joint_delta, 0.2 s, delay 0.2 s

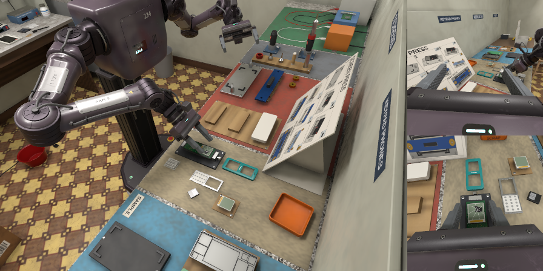R joints 76 57 -96 130 -47 -57 -46, 485 -137 65, 73 8 -68, 11 -99 0, 52. L joints -26 41 39 138 -50 18 -129, 427 195 267, 63 -78 -7, -77 -61 -18, 110. Torso joints 660. Base. Camera 844 -577 712, -43 53 -73, 81 58 -6

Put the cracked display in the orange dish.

R487503460485598487425500 B500500500
